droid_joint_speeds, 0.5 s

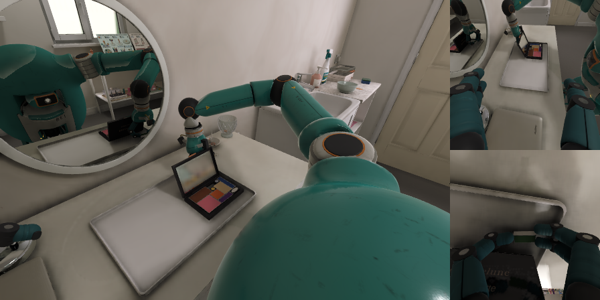R joints 114 79 -90 97 -75 85 -55, 502 -298 790, -19 -1 -98, 12 -99 -1, 30, tips 0 -25 129, 12 21 130, -12 22 130. L joints 68 67 11 116 -59 89 -116, 429 169 1055, 7 -84 -54, -100 -3 -8, 126, tips 0 75 145, 12 -74 147, -12 -74 147. Torso joints 342. Base. Camera 84 161 1266, 49 -70 -52, -80 -59 4

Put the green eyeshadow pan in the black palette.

[0.01, 0.01, 0.01, 0.00, 0.01, 0.01, 0.00, 0.90, 0.000, 0.007, -0.001, 0.000, -0.005, 0.001, 0.000, -0.006, 0.001, 0.00, 0.00, 0.00, 0.00, 0.00, 0.00, 0.00, 0.00, 0.000, 0.000, 0.000, 0.000, 0.000, 0.000, 0.000, 0.000, 0.000, 0.000, 0.000, 0.000, 0.000]
